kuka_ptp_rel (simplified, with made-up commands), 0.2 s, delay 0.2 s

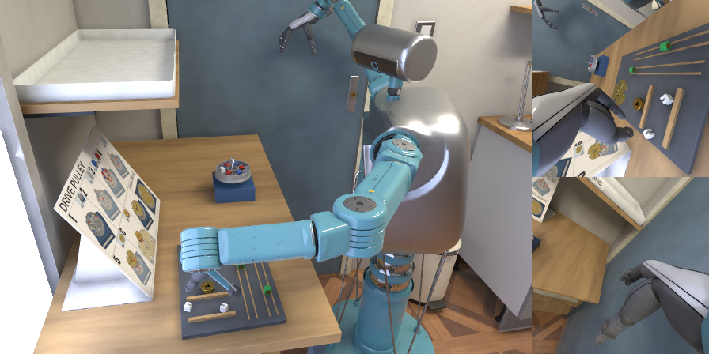R joints 157 68 -93 101 -80 103 -146, 418 -365 383, 0 0 -100, 100 0 0, 96, tips 15 -12 123, 21 106 124, 4 106 125. L joints 110 79 -104 60 138 -81 -121, 491 544 74, 41 0 -91, -2 100 -1, 11, tips 15 -29 125, 15 -65 126, 7 -44 75. Torso joints 244. Base. Camera 215 1153 694, 17 -86 -48, -98 -21 2

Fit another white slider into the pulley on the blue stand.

L: PTP_REL {A1 -0.61, A2 -0.39, A3 0.02, A4 -1.15, A5 0.39, A6 -0.47, A7 -0.80}
L: GRIP(10.2)
